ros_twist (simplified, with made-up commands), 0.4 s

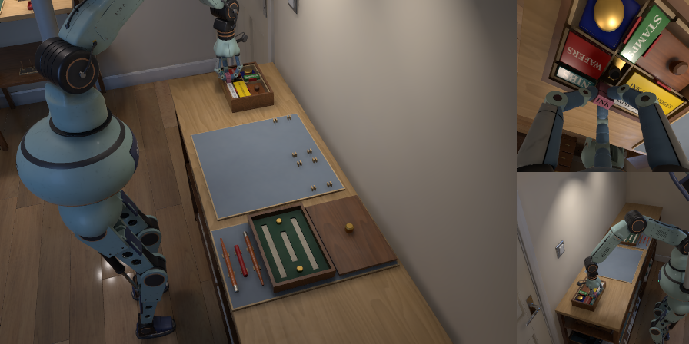R 469 318 68, -4 -2 -100, 0 -100 2, 17, tips 0 -17 146, 13 8 146, -15 8 146. Base. Camera 182 -1165 952, 19 72 -67, 96 -28 -3

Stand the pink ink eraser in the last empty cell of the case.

twist: {linear: {x: 0.000, y: 0.000, z: 0.000}, angular: {x: 0.00, y: 0.00, z: 0.00}}
gripper: {position: 0.022}
thumb: {thumb_x: 0.000, thumb_y: -0.029, thumb_z: 0.009}
index: {index_x: 0.033, index_y: 0.020, index_z: 0.016}
middle: {middle_x: -0.035, middle_y: 0.018, middle_z: 0.014}
cmd_vel: {linear: {x: 0.000, y: 0.000}, angular: {z: 0.000}}
